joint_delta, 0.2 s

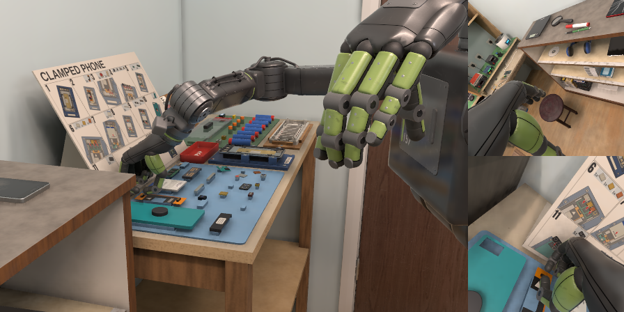R joints 84 35 -88 94 49 -81 82, 585 -167 14, 0 2 -100, 94 -34 0, 1, tips 18 36 106, 18 59 108, 7 43 74, -10 40 66, -21 39 60. L joints 169 80 -116 129 95 -115 73, 297 370 276, 0 0 -100, -83 -55 0, 96, tips 15 12 123, 21 -106 124, 4 -106 125, -13 -107 122, -28 -104 102. Torso joints 285. Base. Camera 439 792 388, -4 -96 -29, -100 4 1

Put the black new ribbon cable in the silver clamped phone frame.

R496500499499496504502499t500500500i500500500m500500500r500500500l500500500
